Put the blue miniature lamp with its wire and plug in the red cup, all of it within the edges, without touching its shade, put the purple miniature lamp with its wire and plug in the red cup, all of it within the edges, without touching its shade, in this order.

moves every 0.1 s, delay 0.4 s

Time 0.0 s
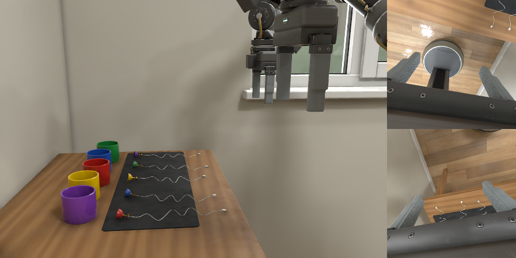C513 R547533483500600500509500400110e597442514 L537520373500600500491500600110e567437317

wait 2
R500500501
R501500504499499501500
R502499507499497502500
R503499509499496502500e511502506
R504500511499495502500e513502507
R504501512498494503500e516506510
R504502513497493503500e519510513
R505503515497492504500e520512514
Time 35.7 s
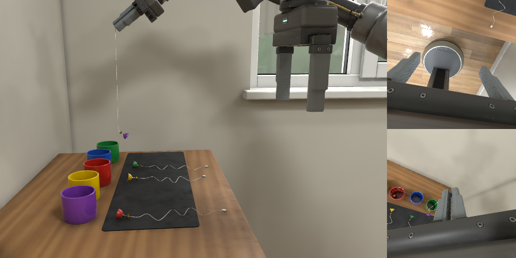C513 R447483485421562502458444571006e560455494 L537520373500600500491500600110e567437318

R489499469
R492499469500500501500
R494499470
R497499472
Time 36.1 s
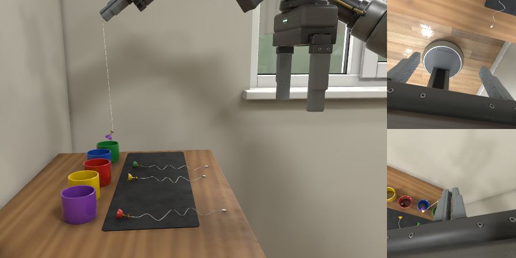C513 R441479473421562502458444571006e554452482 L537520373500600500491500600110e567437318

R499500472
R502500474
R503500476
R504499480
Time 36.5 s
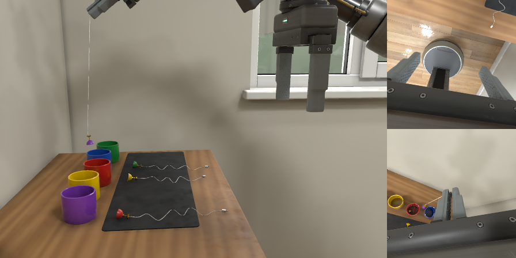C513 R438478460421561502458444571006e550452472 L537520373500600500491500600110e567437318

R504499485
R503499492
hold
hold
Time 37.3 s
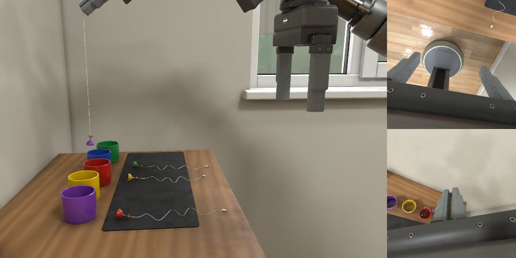C513 R439478445421561502458444571006e549450466 L537520373500600500491500600110e567437318

hold
hold
hold
hold
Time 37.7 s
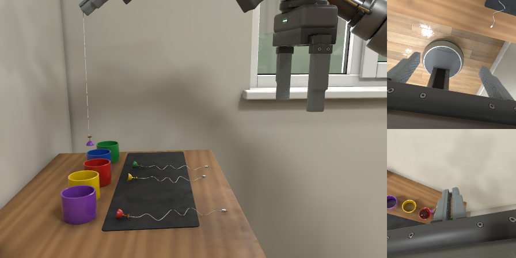C513 R439478445421561502458444571006e549450466 L537520373500600500491500600110e567437318

hold
hold
hold
hold
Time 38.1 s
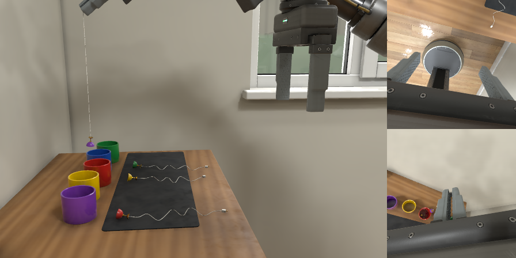C513 R439478445421561502458444571006e549450466 L537520373500600500491500600110e567437318

hold
hold
hold
hold
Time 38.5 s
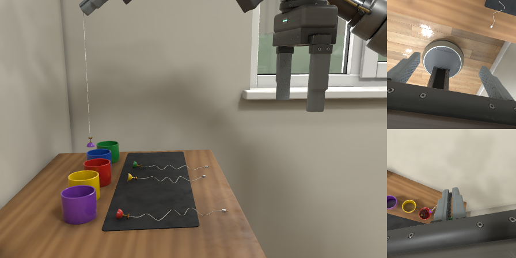C513 R439478445421561502458444571006e549450466 L537520373500600500491500600110e567437318

hold
hold
hold
hold
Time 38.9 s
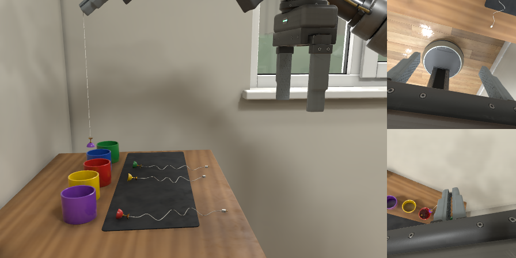C513 R439478445421561502458444571006e549450466 L537520373500600500491500600110e567437318

hold
hold
hold
hold
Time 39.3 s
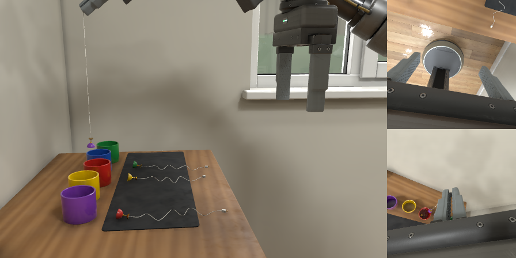C513 R439478445421561502458444571006e549450466 L537520373500600500491500600110e567437318

hold
hold
hold
hold
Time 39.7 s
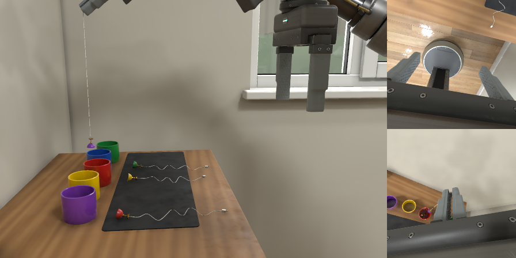C513 R439478445421561502458444571006e549450466 L537520373500600500491500600110e567437318

hold
hold
hold
hold
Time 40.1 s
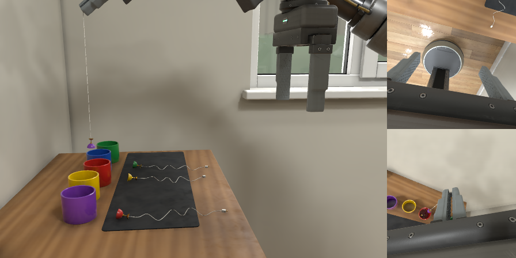C513 R439478445421561502458444571006e549450466 L537520373500600500491500600110e567437318

hold
R505500492
R510500484
R513500480
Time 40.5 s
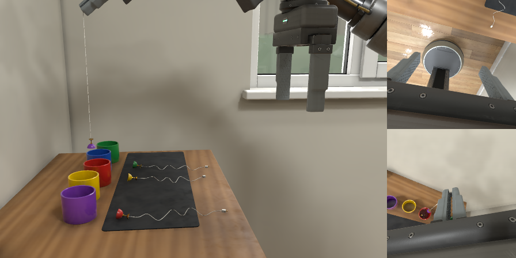C513 R439478445421561502458444571006e549450466 L537520373500600500491500600110e567437318

R512500481
R508500487
hold
hold
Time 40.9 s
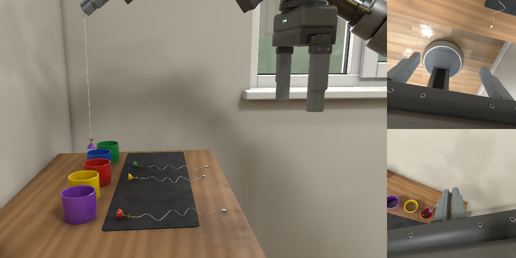C513 R440478442421561502458444571006e550450466 L537520373500600500491500600110e567437318

R499500502
R496500509
R493500517
R490500521
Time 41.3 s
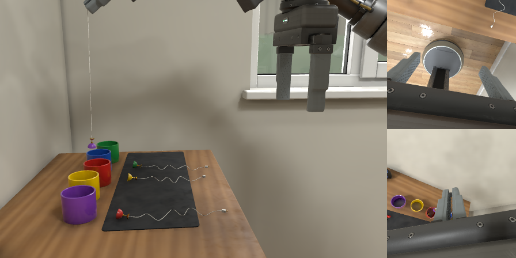C513 R444478437421561502458444571006e550448466 L537520373500600500491500600110e567437318

R490500521
R494500513
R498499505
hold
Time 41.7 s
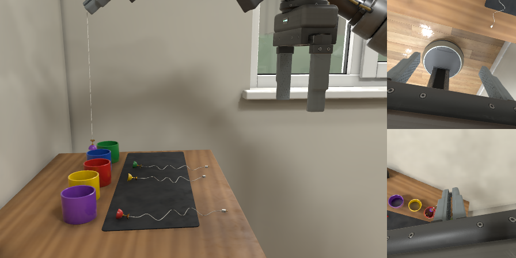C513 R442478440421561502458444571006e550449466 L537520373500600500491500600110e567437318

hold
hold
hold
hold
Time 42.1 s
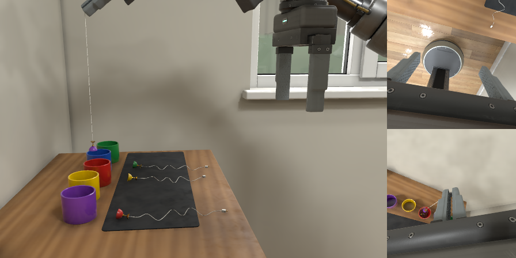C513 R439479446421561502458444571006e550450467 L537520373500600500491500600110e567437318

hold
hold
R500515497
R500530496
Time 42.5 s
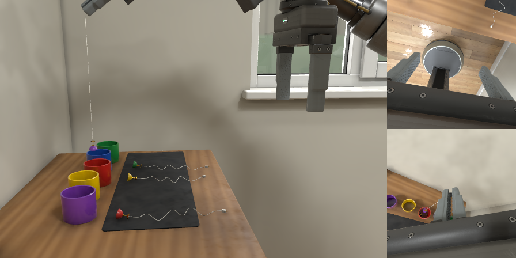C513 R439478446421561502458444571006e550450467 L537520373500600500491500600110e567437318

R499538498
R499537501
R499535503
R499532505
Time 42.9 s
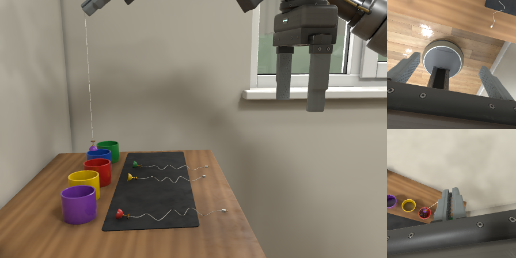C513 R440480446421561502458444571006e549451468 L537520373500600500491500600110e567437318

R499526503
R500521500
R504519497e499504504
R509517496e501503507
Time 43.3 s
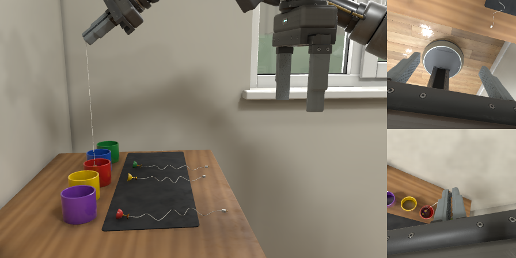C513 R439494445421561502458444571006e548458474 L537520373500600500491500600110e567437318

R511517495500500499500
R509518497500500498500
R504520498500500497500
R501522500500500496500
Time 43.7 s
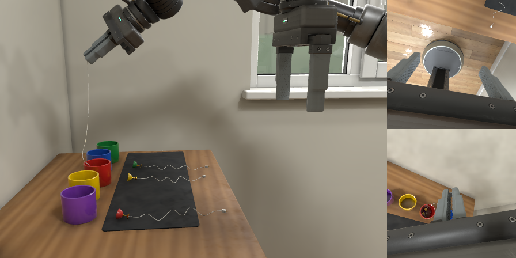C513 R439505446421561502458444572006e547463477 L537520373500600500491500600110e567437318

R499523503500500494500
R499521505500500494500
R499514504
hold
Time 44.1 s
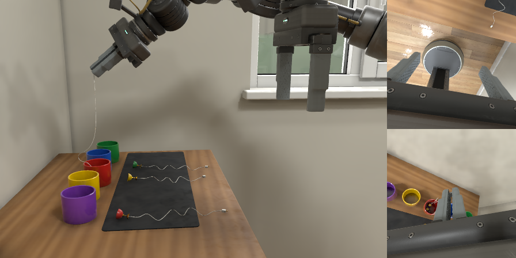C513 R443513445422563502457445571006e547465479 L537520373500600500491500600110e567437318

hold
hold
hold
hold
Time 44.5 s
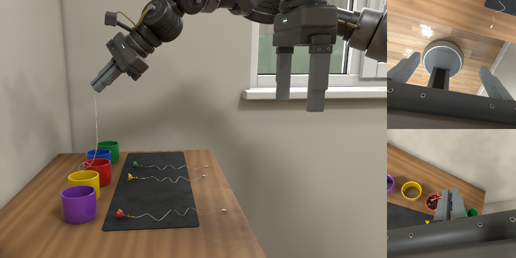C513 R442521446427568502453448572006e545468478 L537520373500600500491500600110e567437318

hold
hold
hold
hold
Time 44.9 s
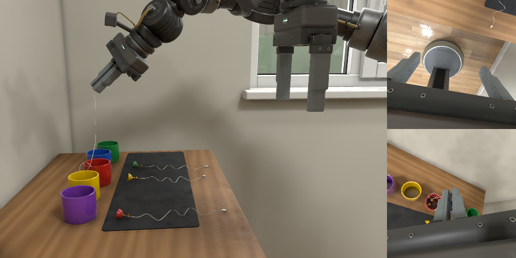C513 R442521446427568502453448572006e545469478 L537520373500600500491500600110e567437318

hold
hold
hold
hold
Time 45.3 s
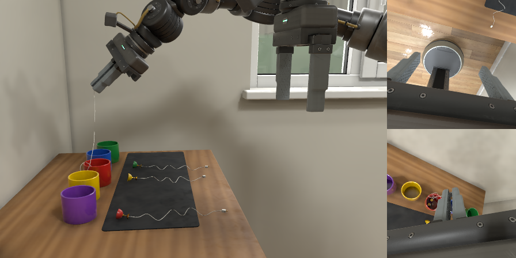C513 R442521446427568502453448572006e545469478 L537520373500600500491500600110e567437318

hold
R503491503
R505481506
R507469510
R508464512
R508467511
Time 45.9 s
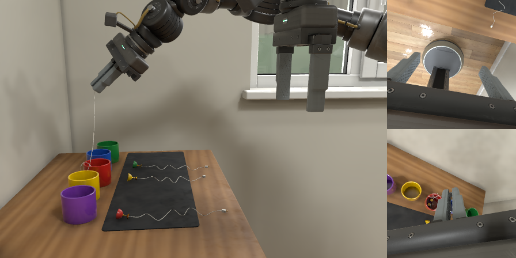C513 R442521446427568502453448572006e545469478 L537520373500600500491500600110e567437318

R506474509
R503486505
hold
hold
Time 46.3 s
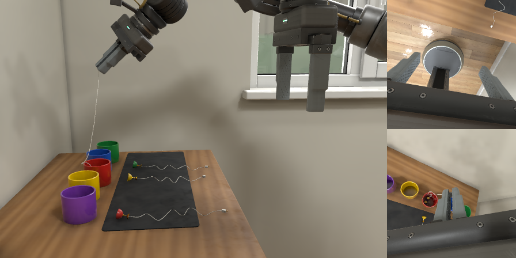C513 R445509451427568502453448572006e548463480 L537520373500600500491500600110e567437318

hold
hold
hold
hold
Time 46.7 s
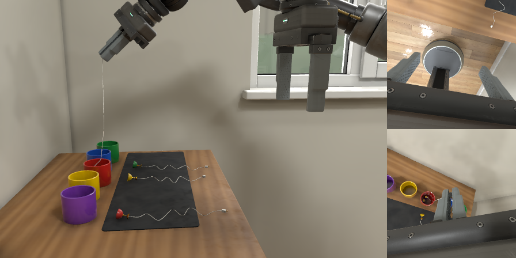C513 R446504452427568502453448572006e550460481 L537520373500600500491500600110e567437318

hold
hold
hold
hold
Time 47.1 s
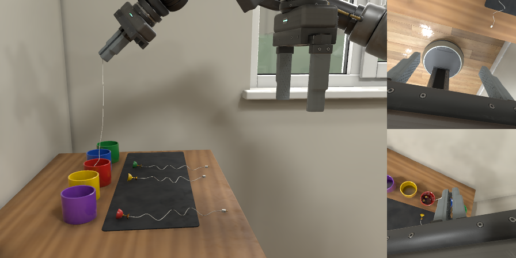C513 R446504452427568502453448572006e550460481 L537520373500600500491500600110e567437318

hold
hold
hold
hold
